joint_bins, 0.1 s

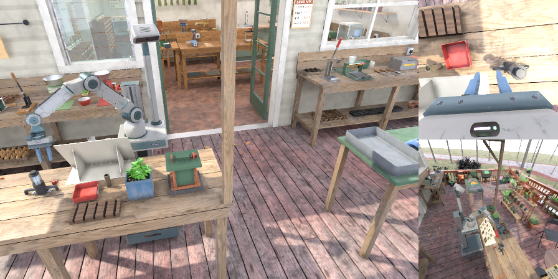R joints 47 34 -10 84 21 58 -66, 450 -452 236, 24 4 -97, 1 -100 -4, 37. Torso joints 592. Base. Camera 1790 224 1034, -85 16 -51, 20 98 -3

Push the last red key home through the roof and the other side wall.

136 133 128 127 133 125 125 86 128 128 128 128
